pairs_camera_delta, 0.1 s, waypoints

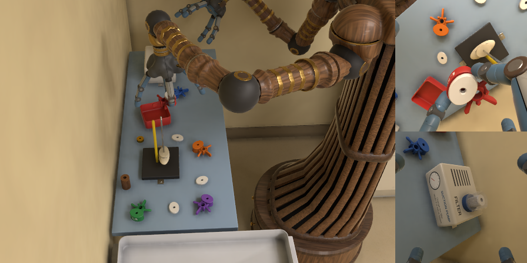R -19 -472 2067, -70 72 0, -65 -63 42, 195, tips 0 -110 179, 109 0 179, 0 109 179, -109 0 179. L -97 -121 1611, 9 78 62, 20 60 -78, 46, tips 0 33 178, 116 0 177, 0 -32 179, -116 0 177. Base. Camera 1328, 0 -71 -71

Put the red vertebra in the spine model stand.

R: position x=+0 y=+0 z=+1 thumb thumb_x=+0 thumb_y=+0 thumb_z=+0 index index_x=+0 index_y=+0 index_z=+0 middle middle_x=+0 middle_y=+0 middle_z=+0 ring ring_x=+0 ring_y=+0 ring_z=+0 | L: position x=-15 y=+16 z=-37 rotation rx=-1.0 ry=+10.6 rz=+8.5 grip=-14 thumb thumb_x=+0 thumb_y=-8 thumb_z=-4 index index_x=+0 index_y=+0 index_z=+0 middle middle_x=+0 middle_y=+13 middle_z=-6 ring ring_x=+0 ring_y=+0 ring_z=+0 | base forward=+0 left=+0 turn_left=+0.0
